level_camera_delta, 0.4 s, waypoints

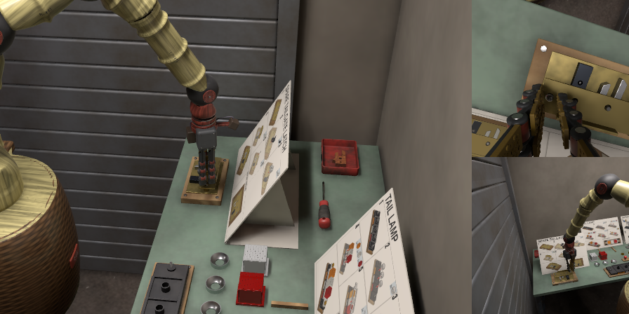R -85 1002 1266, 0 100 0, -23 0 97, 16. Base. Camera 1078, 0 59 80, 100 0 0

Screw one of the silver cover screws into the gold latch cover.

R500518500500500500500 B500500500
